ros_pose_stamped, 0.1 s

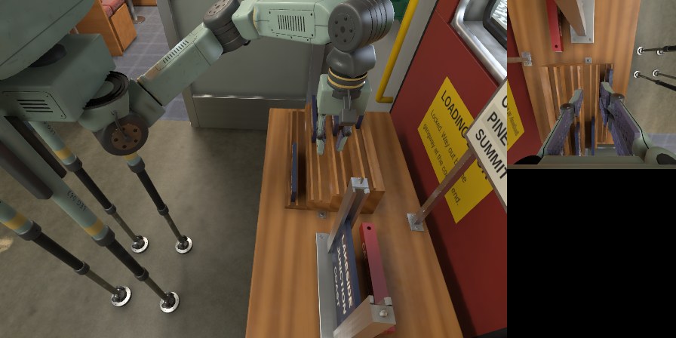R 724 -41 227, 0 0 -100, -100 3 0, 29. Base. Camera 607 -476 652, -8 64 -77, 100 7 -4
pose: {position: {x: 0.7244, y: -0.0411, z: 0.2265}, orientation: {x: 0.697, y: -0.717, z: 0.001, w: 0.002}}
gripper: {position: 0.0285}
base: {forward: 0.0000, left: 0.0000, turn_left: 0.000}

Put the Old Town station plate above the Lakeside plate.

pose: {position: {x: 0.7472, y: 0.0093, z: 0.2235}, orientation: {x: 0.697, y: -0.717, z: -0.001, w: -0.002}}
